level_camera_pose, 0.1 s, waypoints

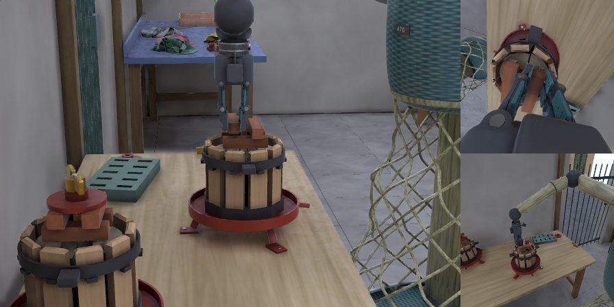R 6 365 1450, 0 100 -1, -100 -1 -7, 25. Base. Camera 1363, 0 29 96, 100 0 0
R502591612500600499400499493025 B500500500

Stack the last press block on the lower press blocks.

R502593613499600500400499493000
